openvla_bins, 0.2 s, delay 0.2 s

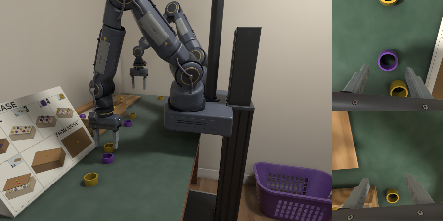R -175 -152 1401, -2 95 32, 97 10 -21, 66. L -228 131 830, -1 95 31, -97 -9 22, 64. Base. Camera 464, 2 -95 -32

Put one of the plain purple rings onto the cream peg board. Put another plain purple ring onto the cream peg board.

152 124 147 128 128 128 152 128 129 129 128 128 128 154 128 128 128
